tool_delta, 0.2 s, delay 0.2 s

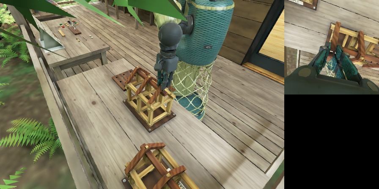R 103 454 553, 0 100 -1, -58 0 81, 18. Base. Camera 743, 0 69 72, 100 0 0

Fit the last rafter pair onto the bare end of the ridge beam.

R500500505500500500492 B500500500
